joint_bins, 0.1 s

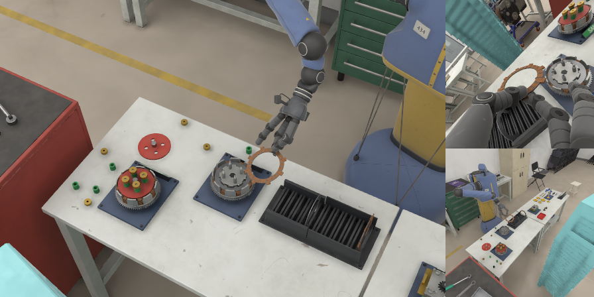R joints 115 40 -113 122 -52 -39 -71, 867 -106 237, 82 16 -55, -26 -75 -60, 32, tips 0 4 170, 15 103 172, -15 14 177. Torso joints 587. Base. Camera 1786 641 1749, -42 -45 -79, -71 71 -3

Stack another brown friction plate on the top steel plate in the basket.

124 139 124 129 149 124 94 30 128 128 128 128 128 128 128 128 128 128 128 128 128
